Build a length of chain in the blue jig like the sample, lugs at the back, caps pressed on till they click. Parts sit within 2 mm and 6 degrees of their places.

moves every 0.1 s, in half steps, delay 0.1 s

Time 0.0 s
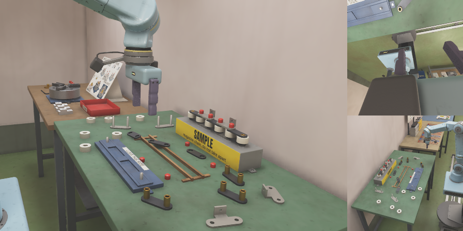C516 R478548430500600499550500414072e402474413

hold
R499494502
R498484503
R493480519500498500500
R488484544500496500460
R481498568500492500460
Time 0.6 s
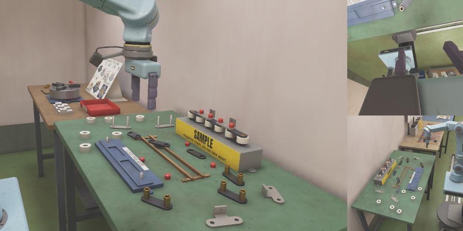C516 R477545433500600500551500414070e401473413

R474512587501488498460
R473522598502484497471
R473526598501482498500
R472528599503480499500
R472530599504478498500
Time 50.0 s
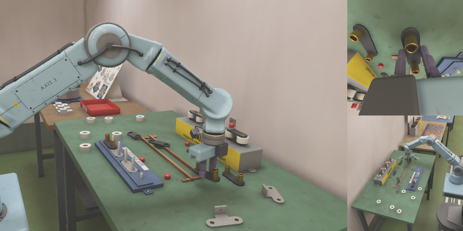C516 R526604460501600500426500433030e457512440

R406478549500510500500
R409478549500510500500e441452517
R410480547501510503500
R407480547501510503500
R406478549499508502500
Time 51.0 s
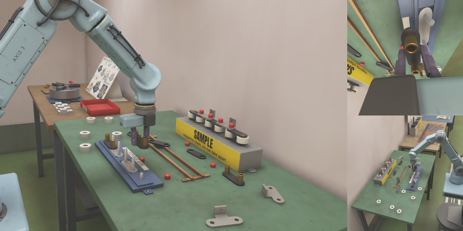C516 R476593486500600500415500448030e423489451

R446508529501504503500
R469516517502502501500
R487516506
R496510502
hold
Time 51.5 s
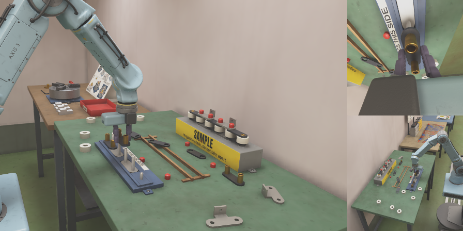C516 R463595493500600500413500451030e417488454

hold
hold
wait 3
R501502498
R501504498497500501500
R503508499
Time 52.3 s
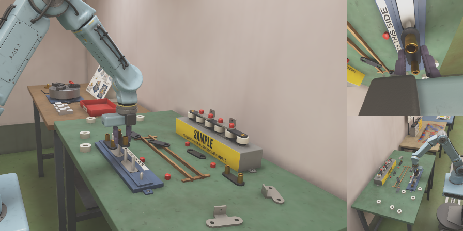C516 R463596493500600500413500451030e418488455

R503510499
R501510498
R500510500
R500510500
R500510500
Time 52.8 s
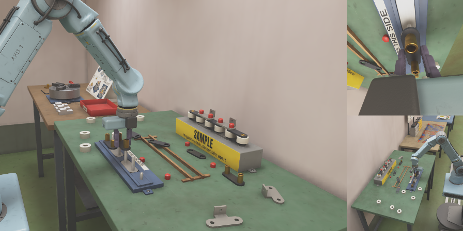C516 R464599493500600499413499451030e419490456

R500510500
R500510500
R500510500
R500510500
R500510500
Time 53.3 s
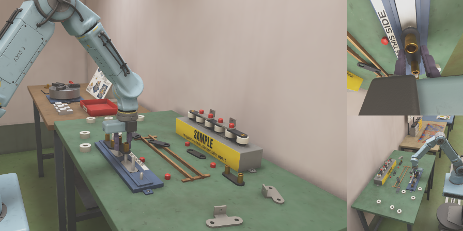C516 R464602493500600499413499451030e420491458

R498510499
R498510499
R500510500
R500510500
R500510500
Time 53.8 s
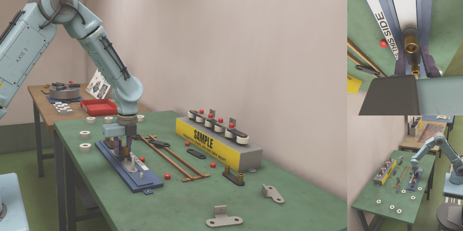C516 R464605493500600499413499451030e422492459

R500510500
R500510500
R500508500
R501508498
R501510498
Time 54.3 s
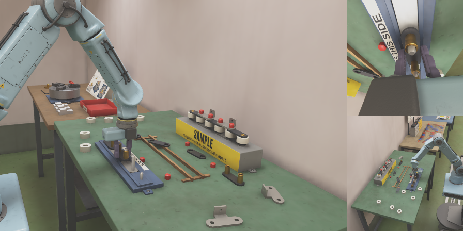C516 R463608493500600499413499451030e423494460

R500510500
R500506500
R498502499
hold
hold
R500498500
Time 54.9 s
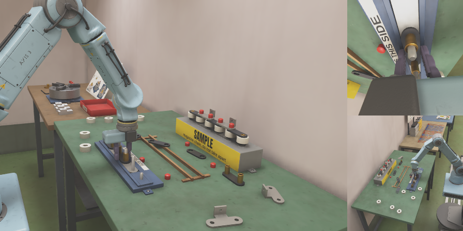C516 R463610493500600499413499451030e424494461

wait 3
R500500500500500500515
R500500500500500500508
R500500500
hold
hold
